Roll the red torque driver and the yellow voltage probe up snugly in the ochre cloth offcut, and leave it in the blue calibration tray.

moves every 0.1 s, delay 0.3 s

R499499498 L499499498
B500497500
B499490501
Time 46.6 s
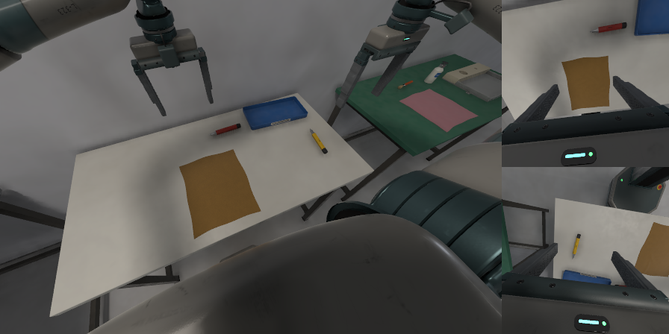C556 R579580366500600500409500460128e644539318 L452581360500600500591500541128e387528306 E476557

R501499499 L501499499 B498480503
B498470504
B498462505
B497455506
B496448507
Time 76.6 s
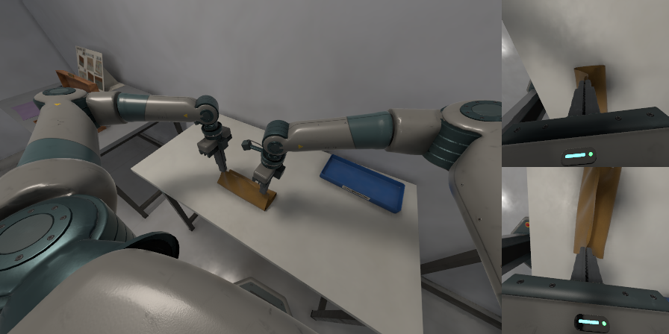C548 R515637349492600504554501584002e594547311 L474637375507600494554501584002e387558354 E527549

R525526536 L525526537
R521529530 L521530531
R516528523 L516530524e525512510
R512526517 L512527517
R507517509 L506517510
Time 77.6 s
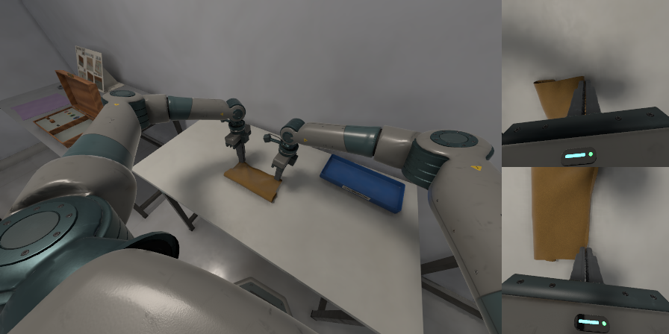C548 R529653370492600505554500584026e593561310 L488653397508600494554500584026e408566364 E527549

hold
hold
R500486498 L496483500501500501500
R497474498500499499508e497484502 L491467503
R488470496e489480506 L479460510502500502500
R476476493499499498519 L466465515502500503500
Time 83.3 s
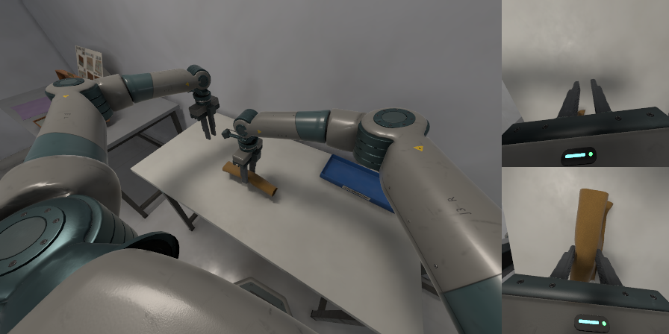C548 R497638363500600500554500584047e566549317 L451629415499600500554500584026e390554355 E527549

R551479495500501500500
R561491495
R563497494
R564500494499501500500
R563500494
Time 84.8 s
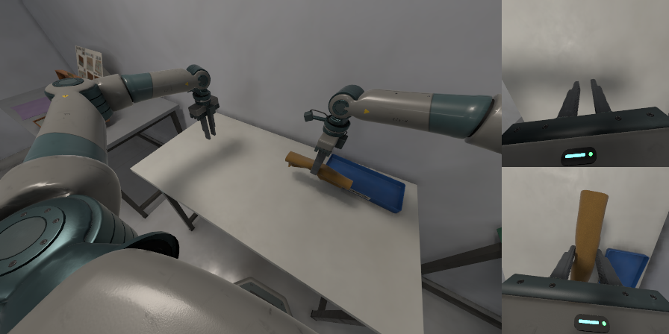C548 R570623359500600500557500582047e622540293 L450629415499600500554500584026e389554355 E527549

R563500495
R563500494500501500500
R564499494
R560499494500502500500e515503483
R542499496e508502491
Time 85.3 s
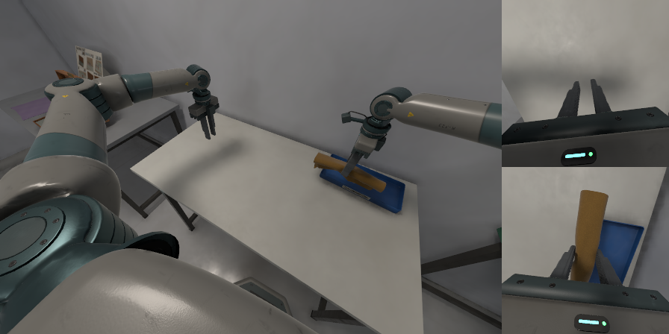C548 R598624357500600500558500582047e635542281 L450629415499600500554500584026e389554355 E527549

Re502501498
hold
hold
hold
hold
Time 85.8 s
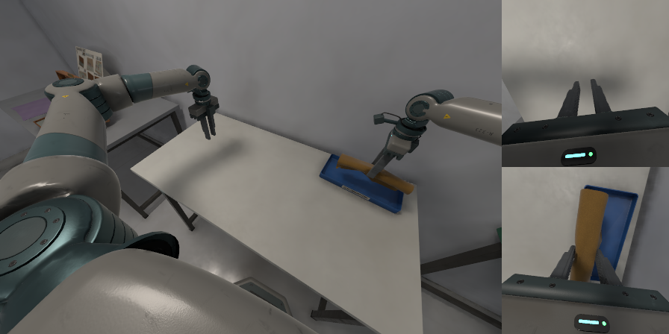C548 R614625356500600500559500581047e639543275 L450629415499600500554500584026e389554356 E527549

L501498498
hold
hold
hold
hold
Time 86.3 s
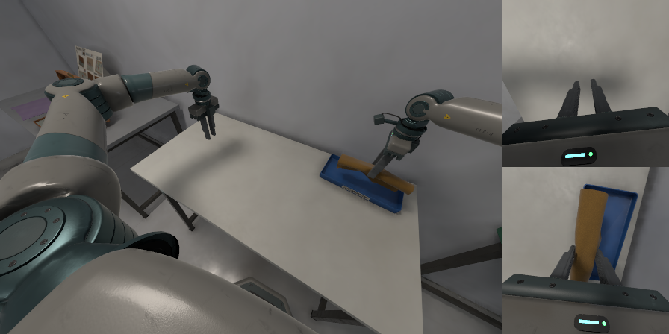C548 R615625356500600500559500581047e639543275 L450629415499600500554500584026e389554356 E527549

hold
hold
R501514498
R501530499
R502542501500499500500
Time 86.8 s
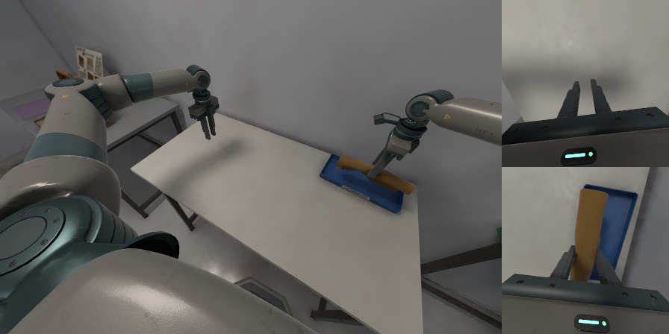C548 R614625356500600500559500581047e639543275 L450629415499600500554500584026e389554355 E527549

R505542504
R509535510
R513529516
R516525520
R517523521
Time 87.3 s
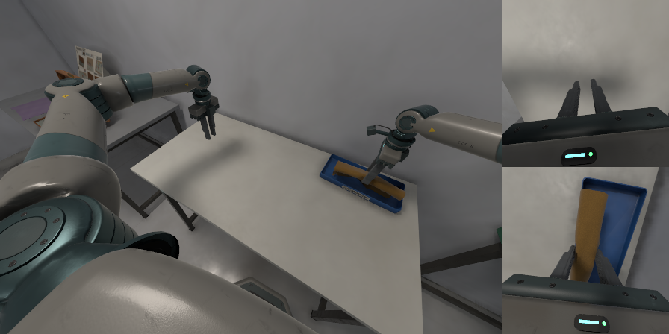C548 R616639357500600499559500581047e638552278 L450629415499600500554500584026e389554355 E527549

R515520520
R514516518
R513512515
R511509512
R507505507
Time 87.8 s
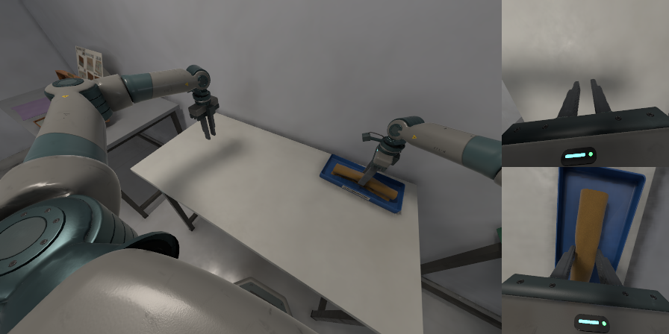C548 R623651367500600499559501581047e631560285 L450629415499600500554500584026e389554355 E527549

R503502503501500499515
hold
R500499498500500500500
hold
hold
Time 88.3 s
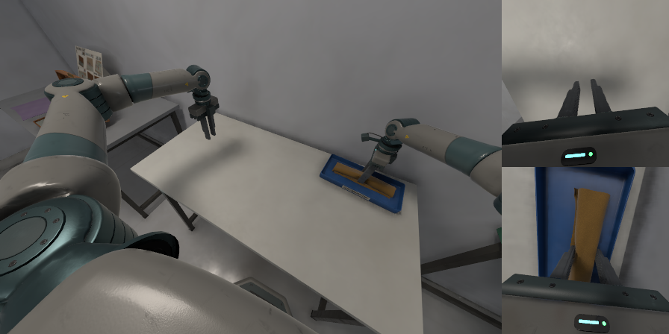C548 R626654371500600500559500581061e627563288 L450629415499600500554500584026e389554355 E527549

hold
R500487499
R500475498
R500465498
R499463496
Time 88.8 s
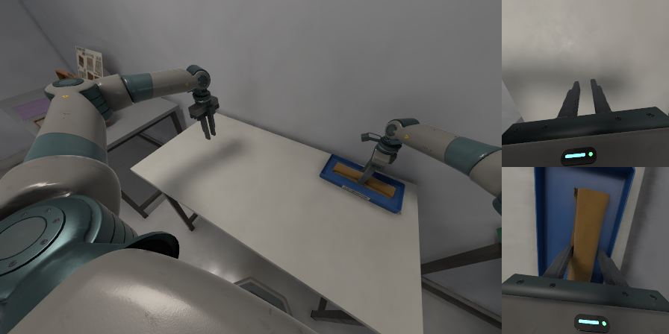C548 R626653371500600500559500581062e627563288 L450629415499600500554500584026e389554355 E527549

R496458493e506474496
R494453490
R492449487
R492452487
R494466490
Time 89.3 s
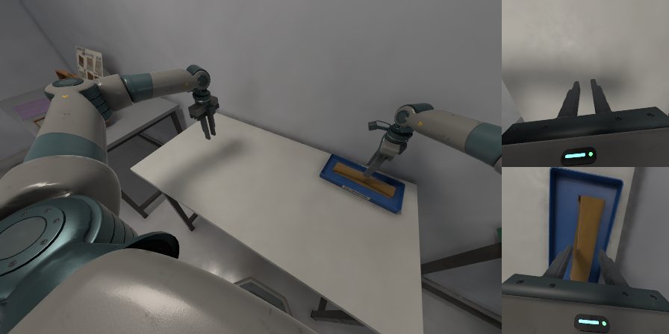C548 R624633369500600500559500581062e631551285 L450629415499600500554500584026e389554355 E527549

hold
hold
hold
hold
hold
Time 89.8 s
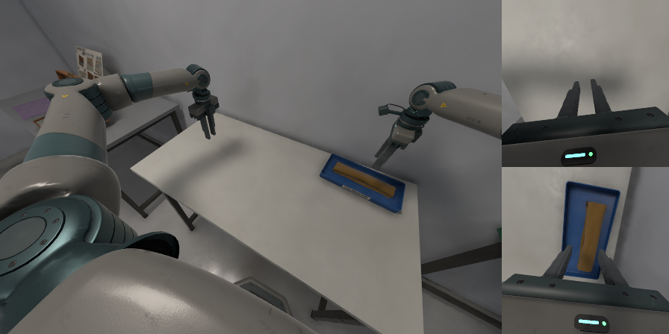C548 R622623367500600500559500581062e634544282 L450629415499600500554500584026e389554356 E527549

hold
hold
hold
hold
hold
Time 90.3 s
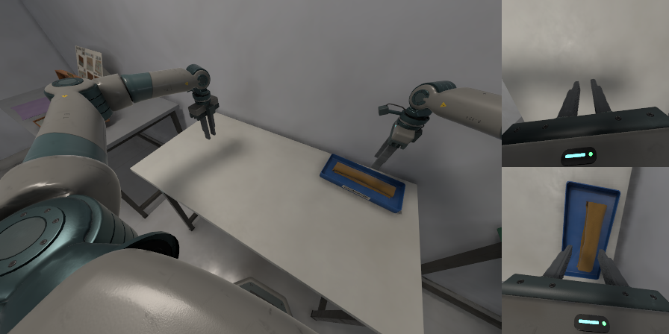C548 R622623367500600500559500581062e634544282 L450629415499600500554500584026e389554356 E527549

hold
hold
hold
hold
hold
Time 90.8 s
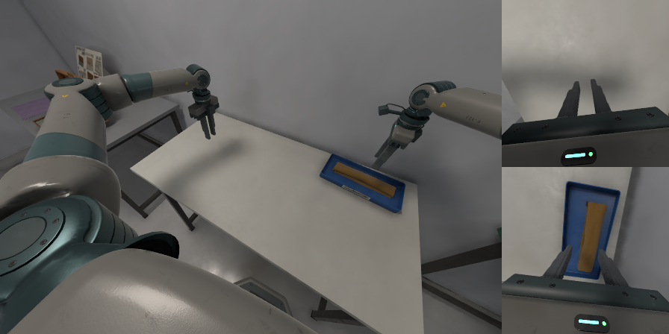C548 R622623367500600500559500581062e634544282 L450629415499600500554500584026e389554355 E527549

hold
hold
hold
hold
hold
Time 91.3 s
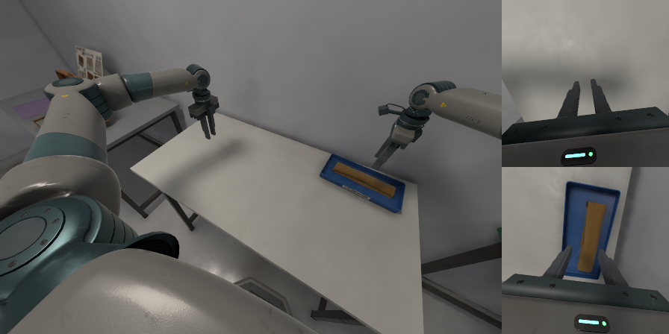C548 R622623367500600500559500581062e634544282 L450629415499600500554500584026e389554355 E527549

done
